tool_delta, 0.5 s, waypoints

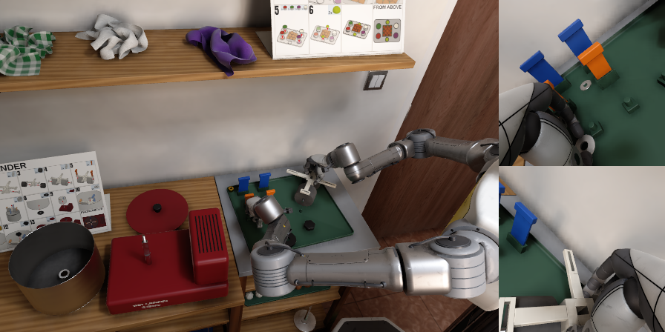R 330 1003 1037, -3 100 -3, -53 0 85, 18, tips 15 28 133, 17 77 135, 7 48 68, -11 46 60. L 107 1086 876, -1 100 2, 31 3 -95, 9, tips 17 -33 122, 18 -70 124, 7 -48 70, -11 -45 63. Base. Camera 1915, 5 67 74, 100 -7 0

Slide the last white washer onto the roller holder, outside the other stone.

R500499495500500500485t501540482i506457481m500500500r500499501 L500499480500500500491t500497499i500503499m500500502r500500501 B500500500
